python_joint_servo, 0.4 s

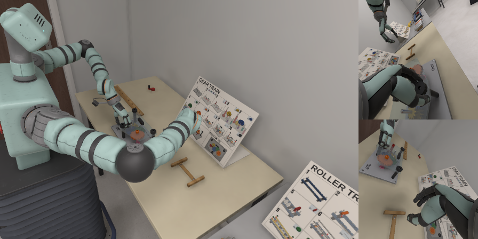R joints 70 87 -67 102 129 -55 -17, 505 -300 166, -1 0 -100, 58 82 -1, 28, tips 13 19 104, 20 59 105, 5 59 105. L joints 89 51 -92 127 65 -51 62, 373 10 93, -2 1 -100, -45 89 2, 31, tips 13 -17 104, 20 -60 105, 5 -61 105. Torso joints 236. Base. Camera 47 -869 807, 50 64 -59, 82 -57 7
right.servo_j([1.221, 1.517, -1.167, 1.781, 2.243, -0.967, -0.304])
right.gripper.move(0.028)
right.move_thumb(0.013, 0.019, 0.104)
right.move_index(0.020, 0.059, 0.105)
right.move_middle(0.005, 0.059, 0.105)
left.servo_j([1.550, 0.887, -1.604, 2.219, 1.127, -0.889, 1.075])
left.gripper.move(0.031)
left.move_thumb(0.013, -0.017, 0.104)
left.move_index(0.020, -0.060, 0.105)
left.move_middle(0.005, -0.061, 0.105)
torso.move(0.236)
base.move(0.000, 0.000, 0.000)

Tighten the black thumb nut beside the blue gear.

right.servo_j([1.221, 1.517, -1.167, 1.782, 2.242, -0.967, -0.303])
right.move_thumb(0.012, 0.019, 0.104)
left.servo_j([1.493, 0.716, -1.542, 2.301, 1.119, -1.639, 2.117])
left.gripper.move(0.026)
left.move_thumb(0.013, -0.024, 0.104)
left.move_index(0.020, -0.061, 0.105)
left.move_middle(0.005, -0.062, 0.105)
